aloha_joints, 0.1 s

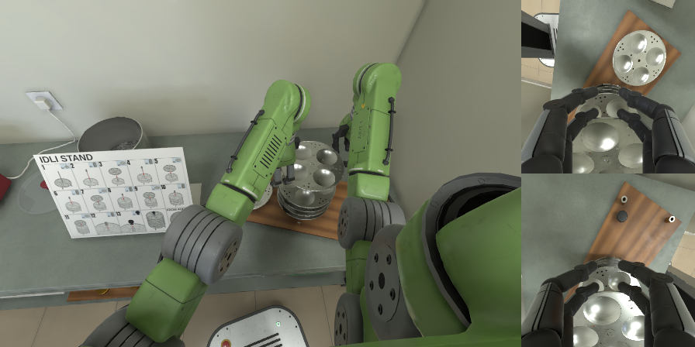R joints 29 -11 87 39 115 152 -93, 459 -420 231, 0 -4 -100, -100 1 0, 28, tips 18 -22 146, 18 22 147, -18 22 146, -18 -22 146. L joints -47 27 59 20 126 138 -6, 461 -195 230, 0 4 -100, 100 0 0, 28, tips 18 22 147, 18 -22 147, -18 -22 147, -18 22 147. Torso joints 769. Base. Camera 102 -26 805, 54 -18 -82, -32 -95 0
[-0.814, 0.474, 1.028, 0.357, 2.199, 2.406, -0.111, 0.22, 0.018, 0.022, 0.147, 0.018, -0.022, 0.147, -0.018, -0.022, 0.147, -0.018, 0.022, 0.147, 0.513, -0.190, 1.522, 0.683, 2.002, 2.649, -1.621, 0.22, 0.018, -0.022, 0.146, 0.018, 0.022, 0.147, -0.018, 0.022, 0.146, -0.018, -0.022, 0.146, 0.769, 0.000, 0.000, 0.000]

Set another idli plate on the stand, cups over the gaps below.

[-0.816, 0.468, 1.005, 0.378, 2.216, 2.386, -0.091, 0.22, 0.018, 0.021, 0.146, 0.018, -0.022, 0.147, -0.018, -0.018, 0.146, -0.018, 0.021, 0.147, 0.510, -0.196, 1.486, 0.714, 2.025, 2.627, -1.601, 0.22, 0.018, -0.022, 0.146, 0.018, 0.022, 0.146, -0.018, 0.020, 0.147, -0.018, -0.020, 0.146, 0.769, 0.000, 0.000, 0.000]
